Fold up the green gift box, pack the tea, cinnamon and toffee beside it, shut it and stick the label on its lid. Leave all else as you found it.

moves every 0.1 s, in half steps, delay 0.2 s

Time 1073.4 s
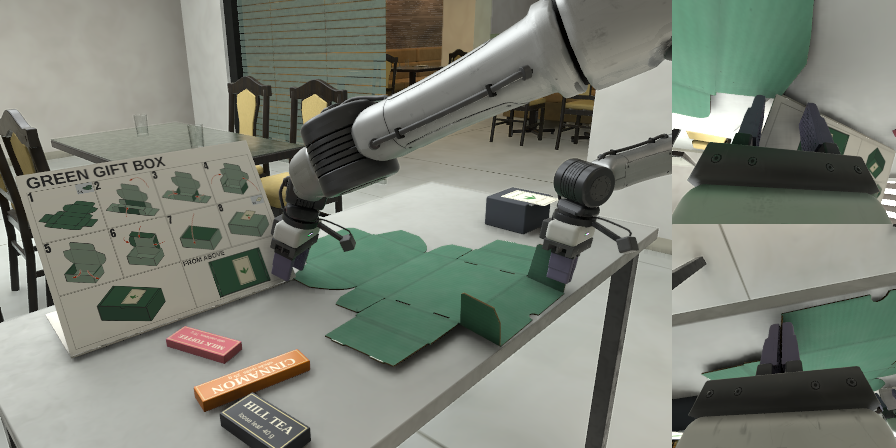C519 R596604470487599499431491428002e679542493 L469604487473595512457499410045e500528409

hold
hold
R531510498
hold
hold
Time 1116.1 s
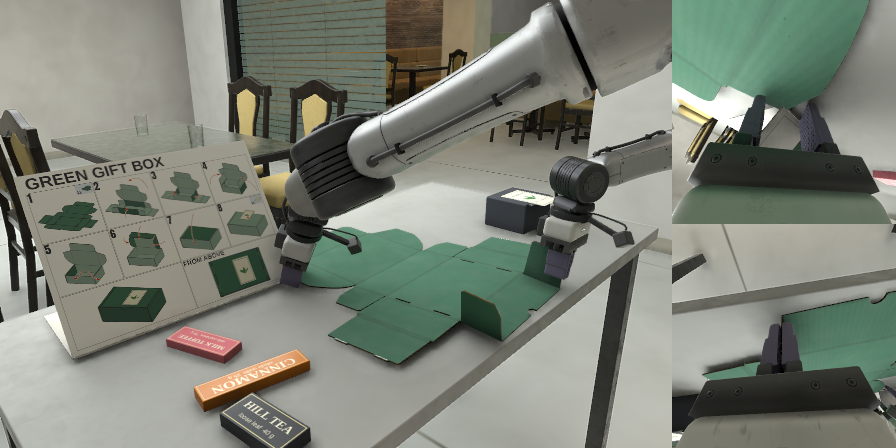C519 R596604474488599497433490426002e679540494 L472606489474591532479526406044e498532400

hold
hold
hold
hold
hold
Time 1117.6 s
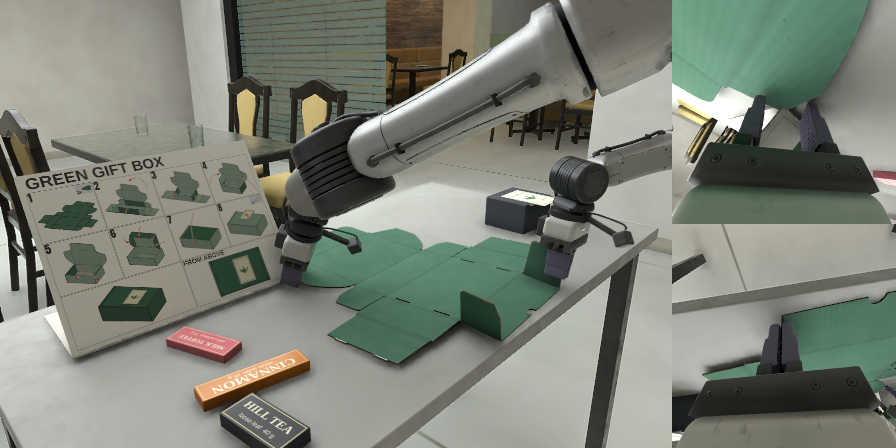C519 R596603474488599498433490426002e679540494 L472606489474591531479526406044e498532401

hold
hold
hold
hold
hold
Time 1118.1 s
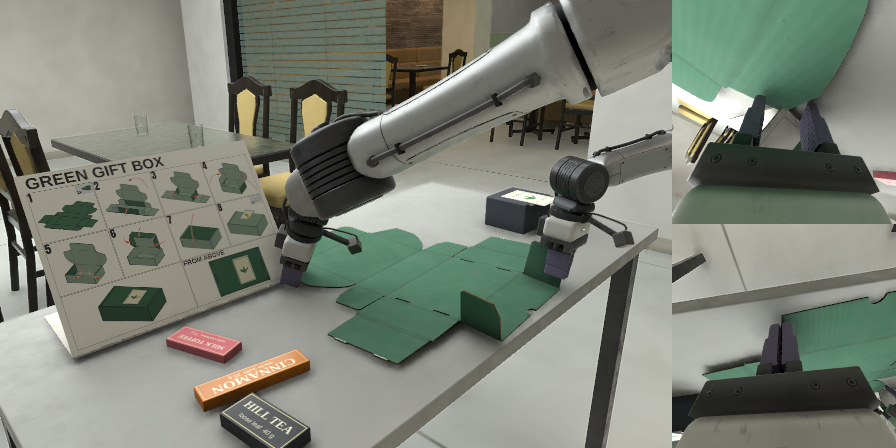C519 R596603474488599498433490426002e679540494 L472606489474591531479526406044e498532401

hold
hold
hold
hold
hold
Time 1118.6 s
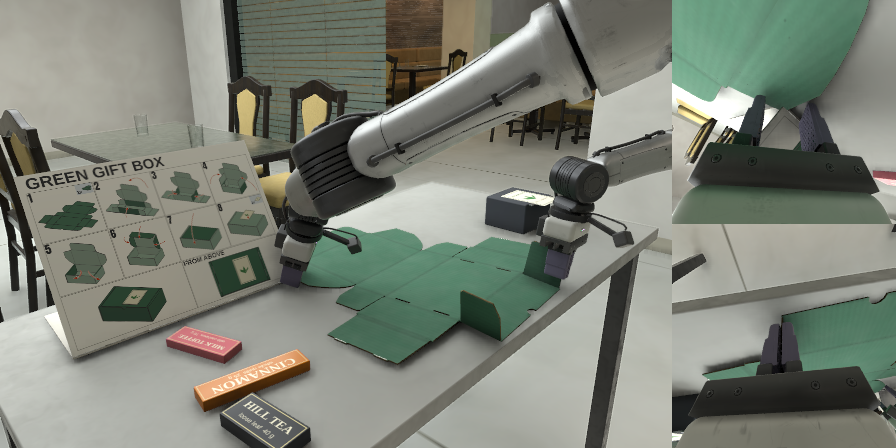C519 R596604474488599498433490426002e679540494 L472606489474591531479526406044e498532401

L500504500503500500487
L503506500
L504508501501498498500
L506510499501496498500
hold
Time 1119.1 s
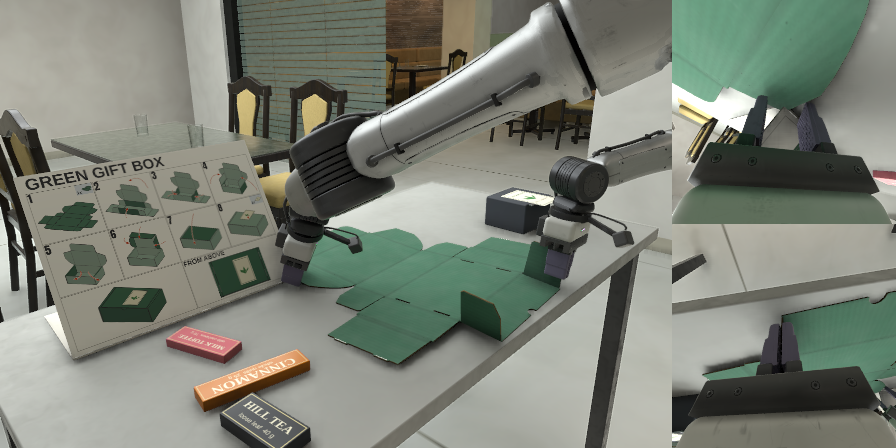C519 R596604474488599497433490426002e679540494 L472606489474591532479527406040e498532400

L504514501
hold
hold
L504512501507494490507
L506512499
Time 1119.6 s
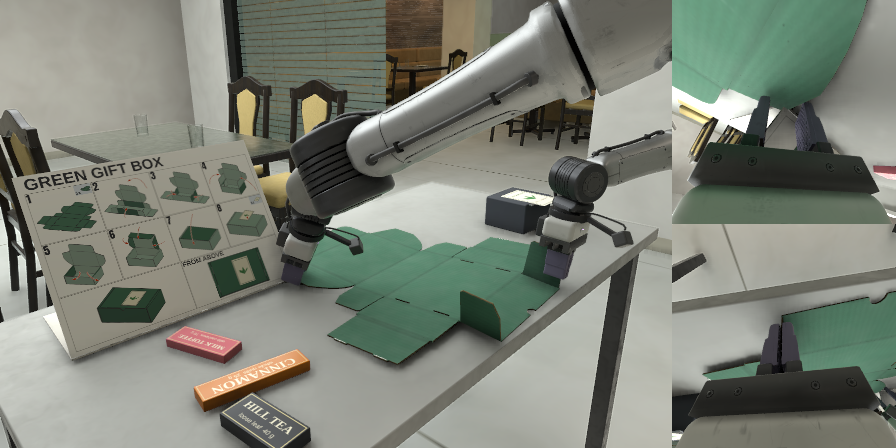C519 R596603474488599498433490426002e679540494 L472606489471591530477524406034e498532401

hold
hold
hold
hold
hold
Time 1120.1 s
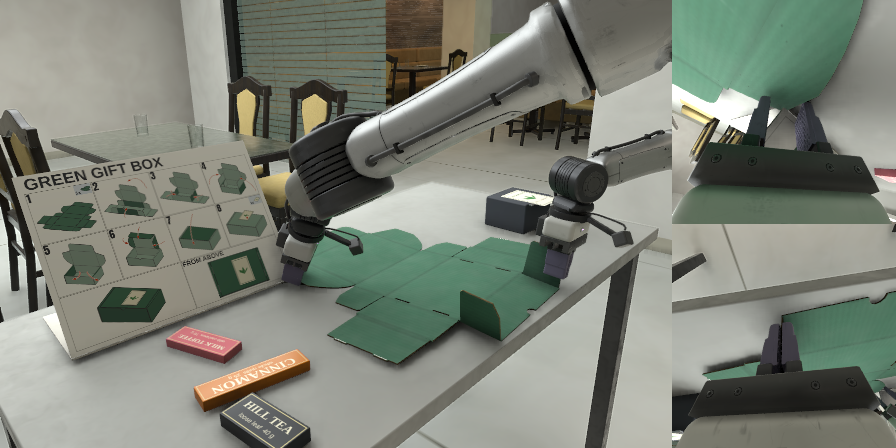C519 R596603474488599498433490426002e679540494 L472606489473591531477525406034e497532400

hold
hold
hold
hold
hold
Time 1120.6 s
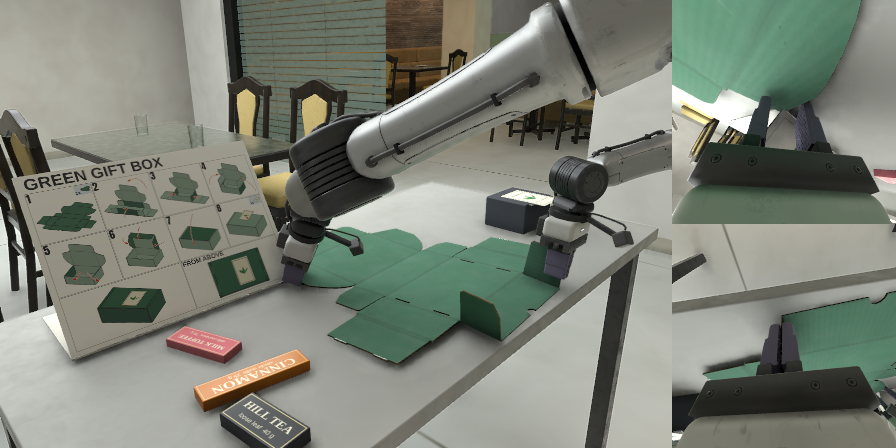C519 R596603474488599498433490426002e679540494 L472606489473591532477526406033e498532400

hold
hold
hold
hold
hold
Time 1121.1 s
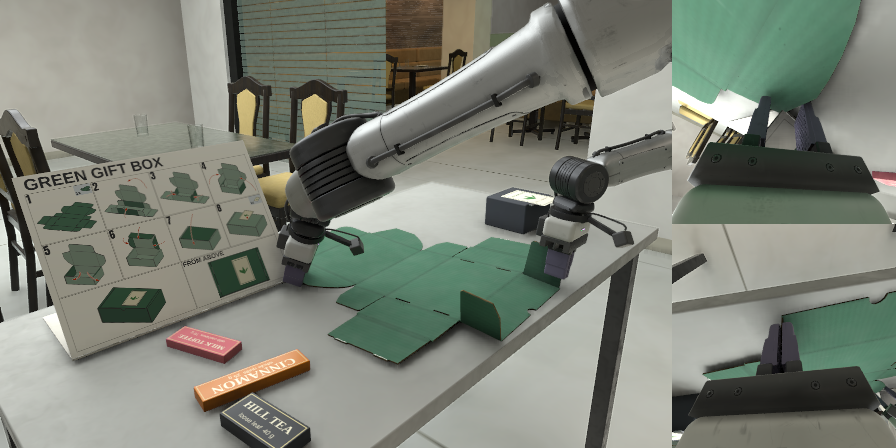C519 R596603474488599498433490426002e679540494 L473607489474591532478526406033e498532400

hold
hold
hold
L498506503
hold
hold
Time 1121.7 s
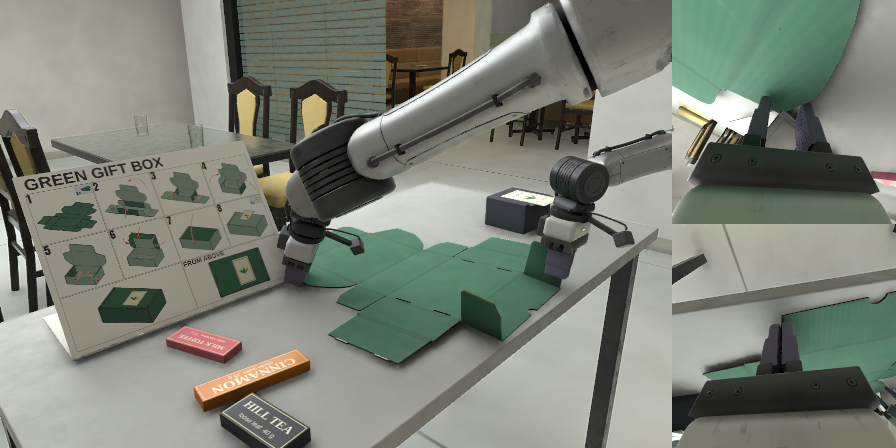C519 R596604474488599498433490426002e679540494 L473607489475592531478526406033e498532400

hold
L498506503503496500500
hold
hold
hold
hold
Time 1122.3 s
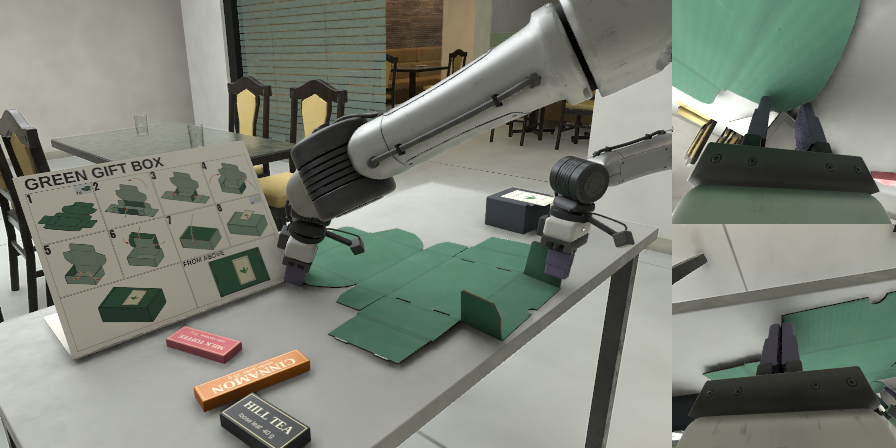C519 R596604474488599498433490426002e679540494 L473607489474592531479526406032e498532401

hold
hold
hold
L497506500504494498506
L499506502505492496500
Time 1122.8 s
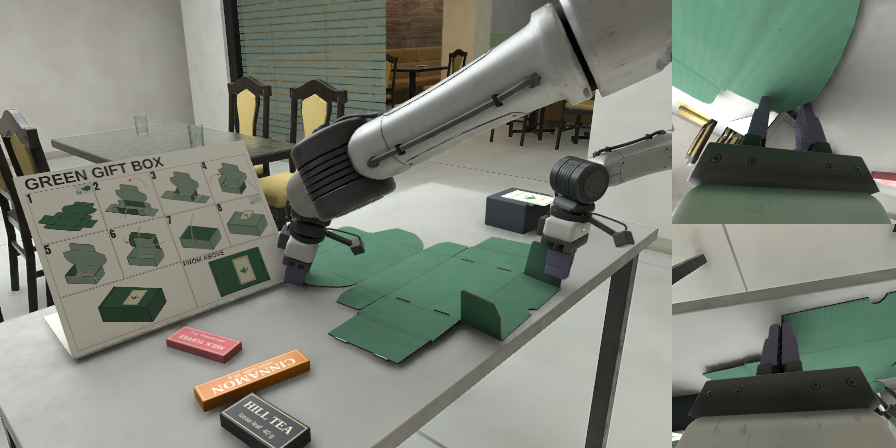C519 R596604474488599498433490426002e680540494 L473607489474591531478526406032e498532400

L499506502506490495500
L500508503506490495500
L500508503506488495500
L500508503508486493500
L500508503509484492500
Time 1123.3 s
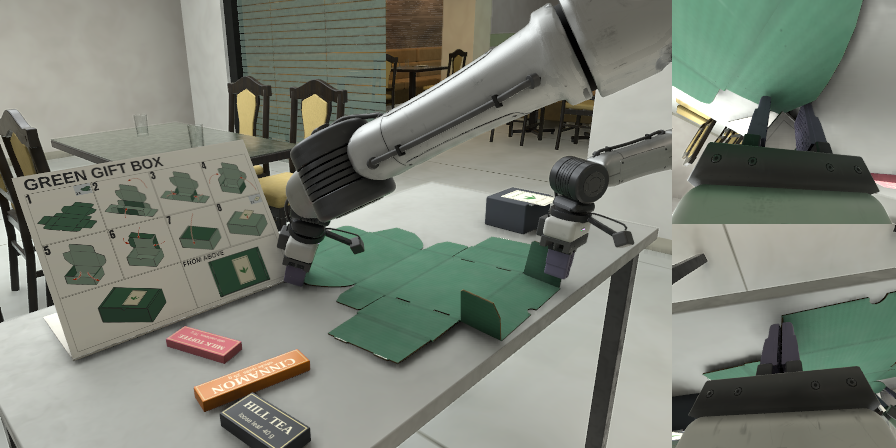C519 R596603474488599498433491426002e679540494 L473607489475591532480527406033e498532400

L501510506508484489500
hold
hold
hold
hold
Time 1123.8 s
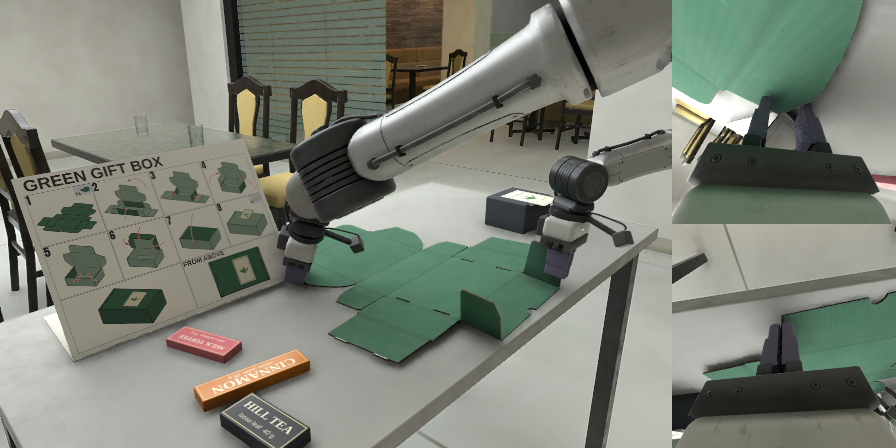C519 R596603475488599498433491426002e679540494 L473607489476591532481528406032e498533400

hold
L500508503
hold
hold
hold
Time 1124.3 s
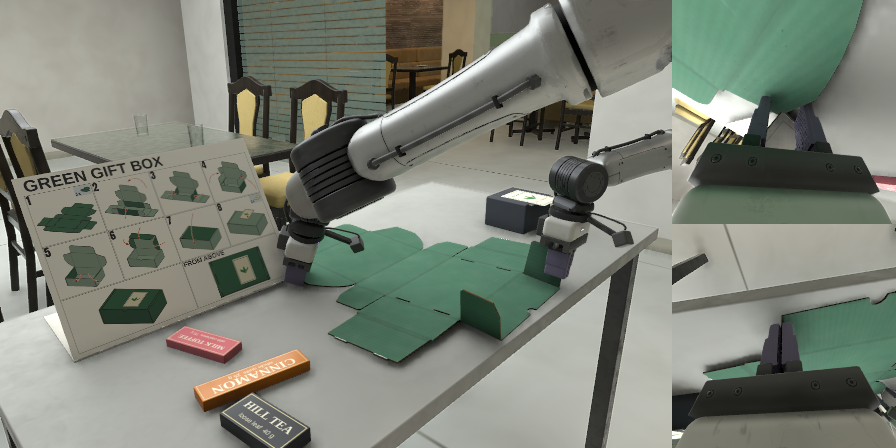C519 R596603475489599498433491426002e679540494 L473607489476592532481528406033e498533400

hold
hold
hold
hold
hold
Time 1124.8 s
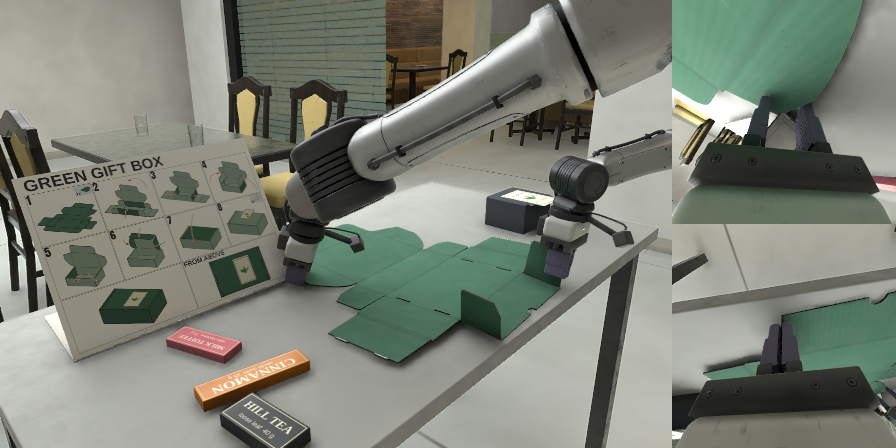C519 R597603475489599498433491426002e679540494 L473607489477592532482528406033e498533400

hold
hold
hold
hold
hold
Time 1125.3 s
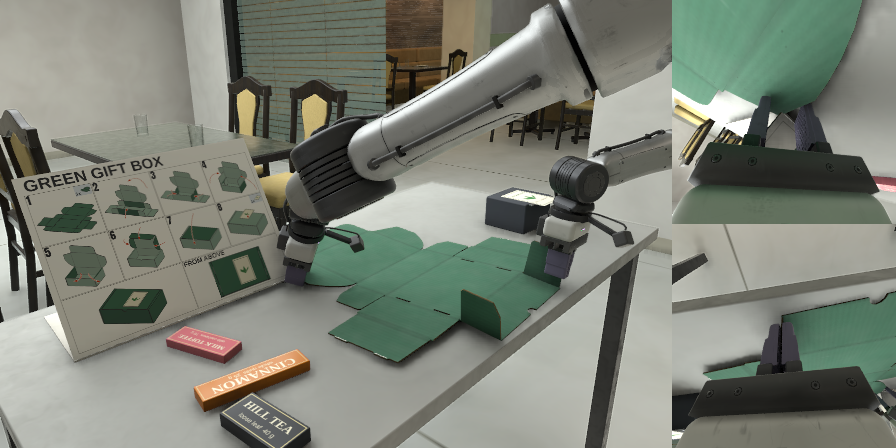C519 R597603475488599498433491426002e679540494 L473607489477592532482528406033e498533400

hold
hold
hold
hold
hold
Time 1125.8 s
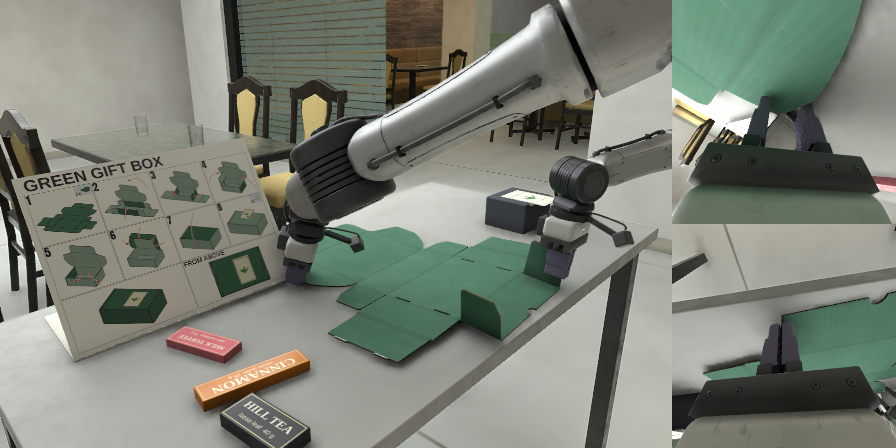C519 R596603475488599498433491426002e679540494 L473607489477592532482529406033e498533400

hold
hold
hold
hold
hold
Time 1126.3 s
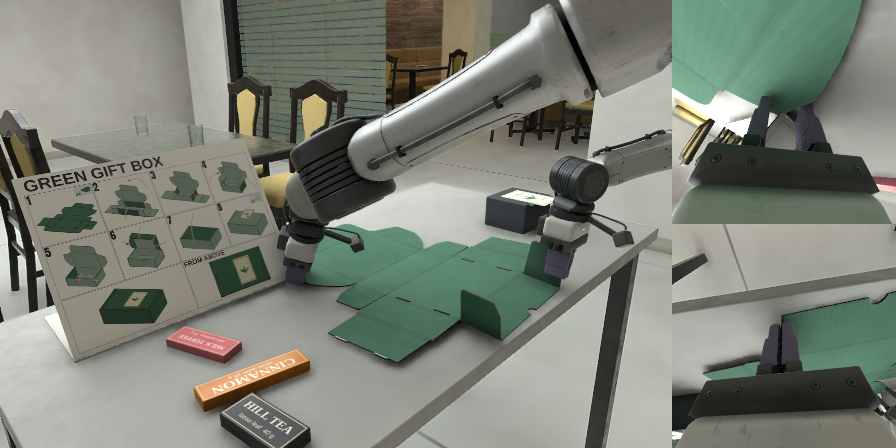C519 R596603475488599498433491426002e679540494 L473607489476592532482529406033e498533400

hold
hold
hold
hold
L498510503508482493490
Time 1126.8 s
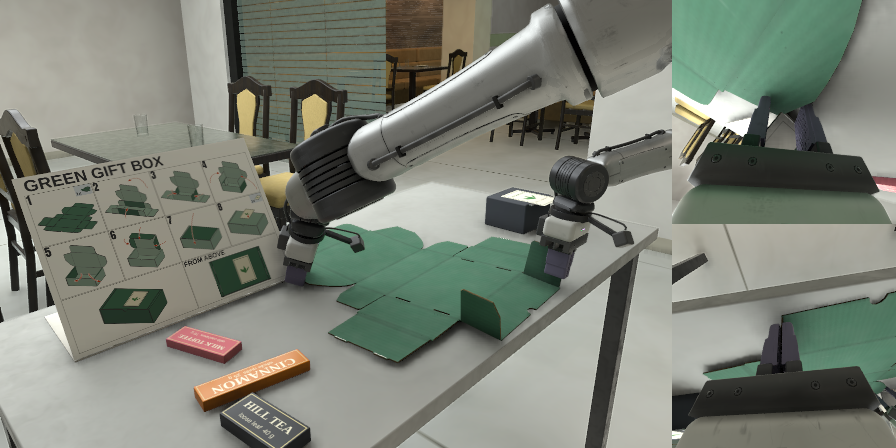C519 R596603475488599498433491426002e679540494 L473607489477592533482529406033e498533400

L499510504
L499508504510480493500
L499508504513478489500
L499510504511476488500
L501508506514474488500
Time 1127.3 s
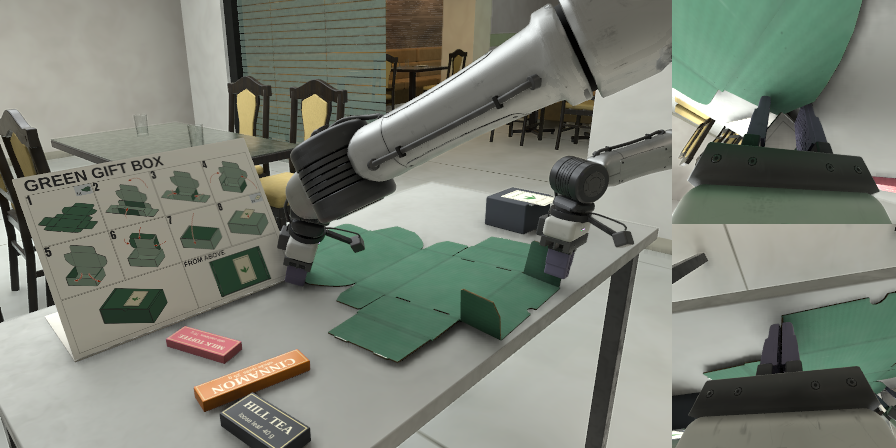C519 R596603475488599498433491426002e679540494 L473607489476592533482529406033e498533400

L501508506515472486500
hold
L501508506513472485500
hold
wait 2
L501510506513472485500
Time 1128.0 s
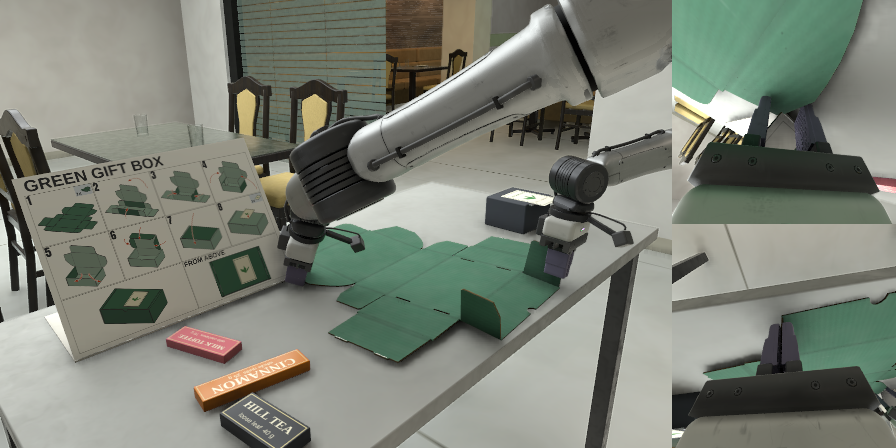C519 R596603475489599499433492426002e679540494 L473607489477591533482529406033e498533400

R502502494
hold
hold
hold
hold
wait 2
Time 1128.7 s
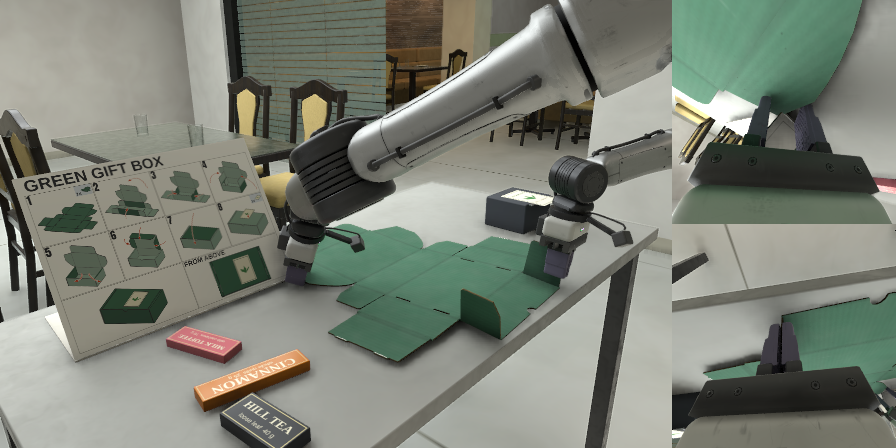C519 R596603475489599499433491426002e679540494 L473607489477591533482530406033e498533400

hold
hold
hold
hold
hold
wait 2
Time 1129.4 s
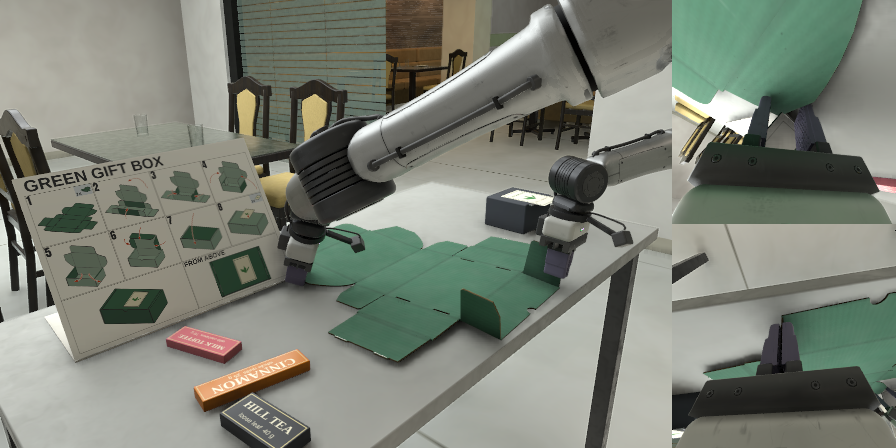C519 R596603475489599499433491426002e679540494 L473607489476591533482529406032e498533400

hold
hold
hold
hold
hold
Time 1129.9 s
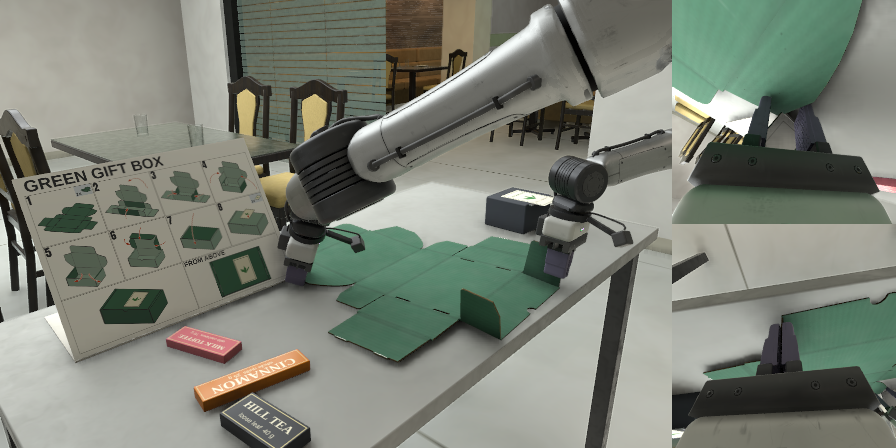C519 R596603475489599499433491426002e679540494 L473607489476591533482529406032e498533400

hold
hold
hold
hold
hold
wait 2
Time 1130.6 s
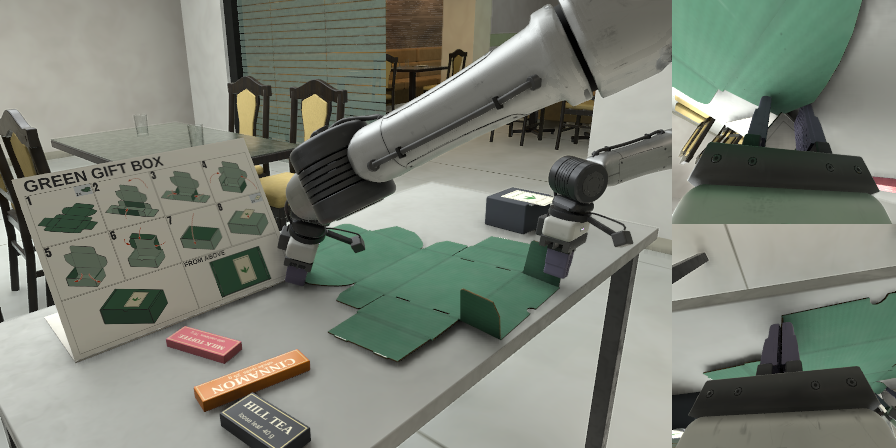C519 R596603475489599499433491426002e679540494 L473607489476591533482529406032e498533400

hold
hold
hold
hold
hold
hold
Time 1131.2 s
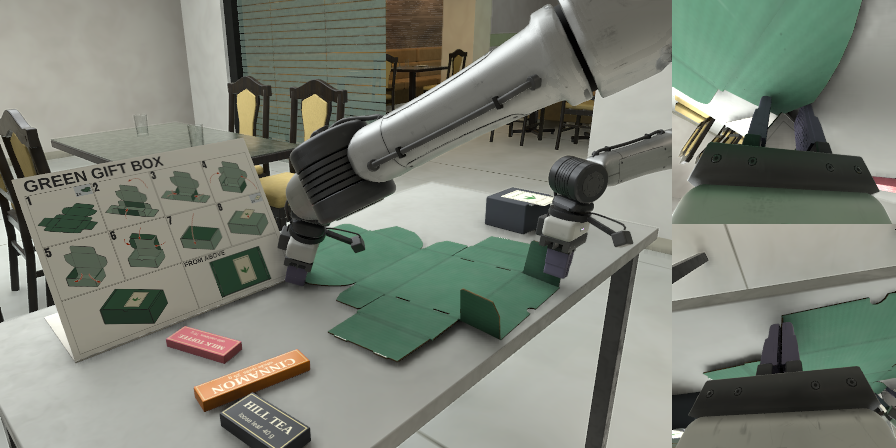C519 R596603475489599499433491426002e679540494 L473607489476591533482529406032e498533400

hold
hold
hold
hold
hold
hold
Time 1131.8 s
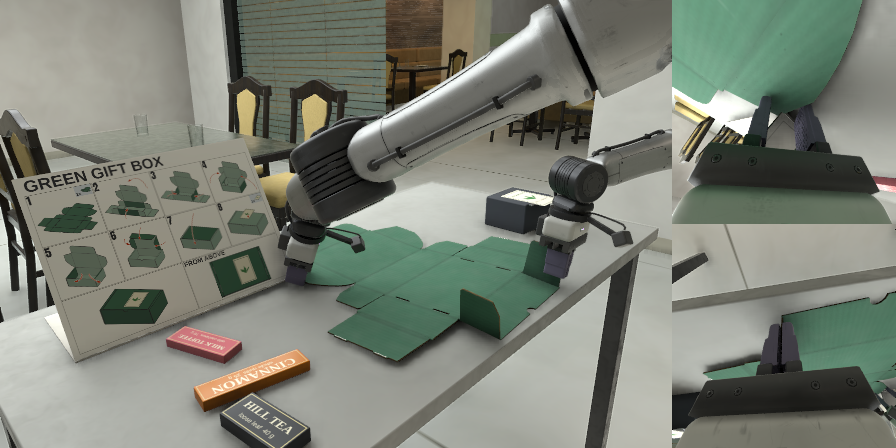C519 R596603475489599499433491426002e679540494 L473607489475591533483529406032e498533400

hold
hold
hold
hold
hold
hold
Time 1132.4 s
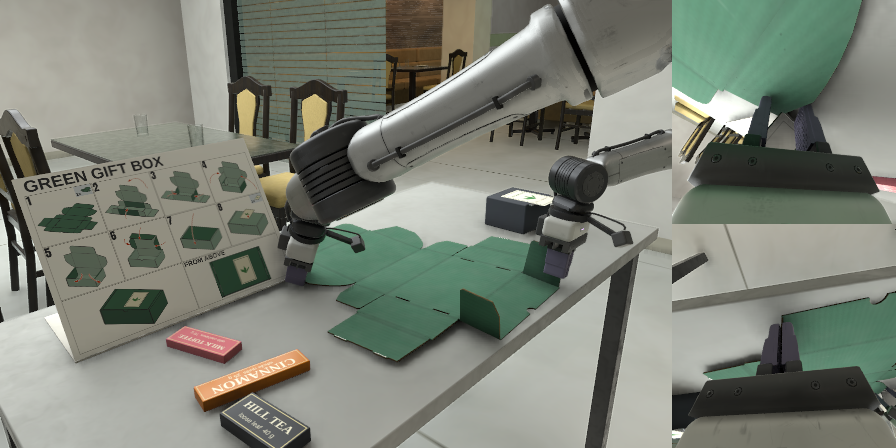C519 R596603475488599499433491426002e679540494 L473607489475591533483529406032e498533400

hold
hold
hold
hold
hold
